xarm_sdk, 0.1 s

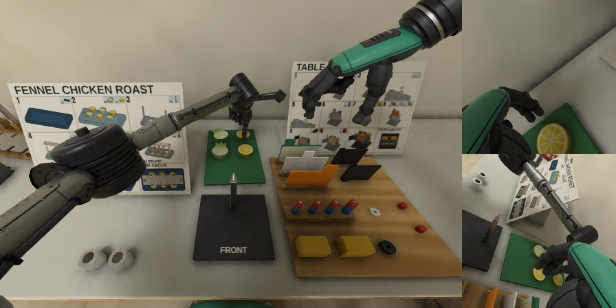R 448 -198 256, -1 0 -100, 27 96 0, 70, tips 15 4 124, 24 89 125, 7 89 126, -10 40 66, -21 39 60. L 683 -46 50, 0 0 -100, -100 -1 0, 66, tips 15 -6 125, 24 -88 125, 6 -87 126, -9 -41 66, -21 -40 59. Base. Head 0 34. Camera 168 0 426, 71 0 -71, 0 -100 0
right.set_servo_cartesian([447.9, -197.6, 256.0, 179.9, -0.5, 164.3])
right.set_gripper_position(618)
right.move_thumb(15.1, 4.1, 124.5)
right.move_index(23.7, 88.9, 125.4)
right.move_middle(6.6, 88.9, 125.6)
right.move_ring(-9.8, 40.2, 66.1)
right.move_little(-21.0, 39.4, 59.7)
left.set_servo_cartesian([682.9, -46.2, 49.6, 179.8, 0.0, -89.4])
left.set_gripper_position(587)
left.move_thumb(14.8, -6.2, 124.6)
left.move_index(23.7, -87.7, 125.4)
left.move_middle(6.2, -87.4, 125.6)
left.move_ring(-9.5, -40.6, 66.4)
left.move_little(-21.1, -39.6, 59.2)
base.move(0.0, 0.0, 0.0)
head.move(0.1, 34.5)

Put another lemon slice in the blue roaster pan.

right.set_servo_cartesian([447.9, -197.6, 256.0, 180.0, -0.5, 164.3])
right.move_thumb(15.2, 4.8, 124.5)
right.move_index(23.7, 89.0, 125.3)
right.move_middle(6.6, 88.6, 125.6)
right.move_ring(-9.8, 39.8, 65.8)
right.move_little(-21.4, 39.3, 59.0)
left.set_servo_cartesian([682.1, -47.3, 29.1, 179.8, -0.1, -89.3])
left.set_gripper_position(506)
left.move_thumb(14.8, -13.2, 124.7)
left.move_index(23.7, -82.7, 125.4)
left.move_middle(6.1, -82.4, 125.6)
left.move_ring(-9.5, -40.6, 66.6)
left.move_little(-20.9, -39.6, 59.2)
base.move(0.1, -0.1, 0.0)
head.move(0.0, 34.4)
